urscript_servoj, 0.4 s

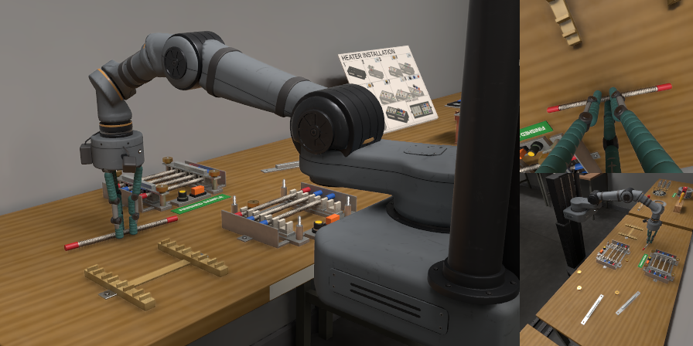R joints -15 11 68 45 -22 79 -41, 717 76 15, 0 0 -100, -38 93 1, 20. Torso joints 740. Base. Camera -301 732 487, 66 -69 -29, -72 -69 -1
servoj([-0.2560, 0.1870, 1.1931, 0.7847, -0.3867, 1.3797, -0.7097])
rq_move(216)
set_torso([0.740])
set_base([0.000, 0.000, 0.0000])

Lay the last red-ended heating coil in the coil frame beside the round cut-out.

servoj([-0.2510, 0.1807, 1.1651, 0.7886, -0.3973, 1.4092, -0.7190])
rq_move(255)
set_base([0.000, 0.000, -0.0001])
